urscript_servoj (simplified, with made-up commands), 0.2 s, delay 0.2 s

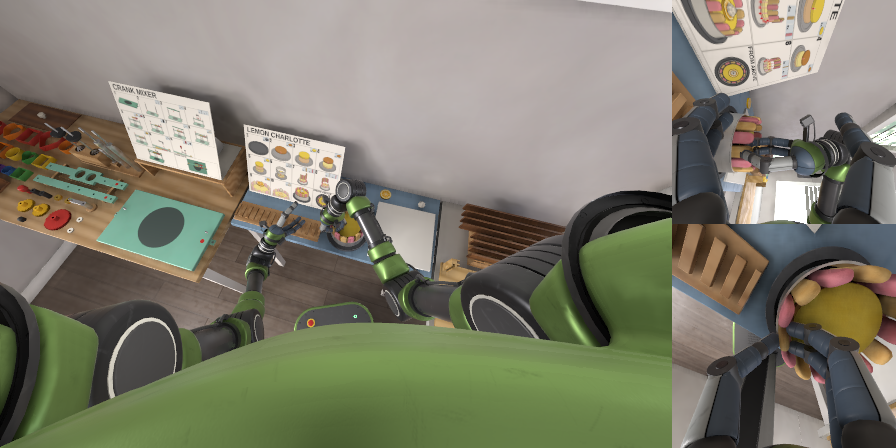R joints -16 5 91 38 -97 93, 457 -49 94, 0 -3 -100, 30 -95 3, 6, tips 0 -12 144, 12 11 146, -12 11 146. L joints 6 -1 54 141 -92 41, 511 82 152, 66 -75 1, 0 1 100, 116, tips 0 67 146, 12 -66 147, -12 -65 147. Torso joints 770. Base. Camera 93 -8 933, 41 -6 -91, -14 -99 0
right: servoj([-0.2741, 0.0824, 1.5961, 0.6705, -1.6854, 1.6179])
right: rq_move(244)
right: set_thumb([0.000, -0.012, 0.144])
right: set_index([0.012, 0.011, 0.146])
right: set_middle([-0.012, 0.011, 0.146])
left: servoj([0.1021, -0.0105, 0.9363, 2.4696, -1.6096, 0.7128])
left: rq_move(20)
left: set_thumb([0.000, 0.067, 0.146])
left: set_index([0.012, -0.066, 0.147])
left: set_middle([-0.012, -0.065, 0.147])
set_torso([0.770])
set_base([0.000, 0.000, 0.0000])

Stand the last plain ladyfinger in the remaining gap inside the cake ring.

right: servoj([-0.2748, 0.0826, 1.5968, 0.6708, -1.6860, 1.6190])
right: rq_move(241)
right: set_thumb([0.000, -0.013, 0.144])
right: set_index([0.012, 0.013, 0.146])
right: set_middle([-0.012, 0.013, 0.146])
left: set_middle([-0.012, -0.066, 0.147])
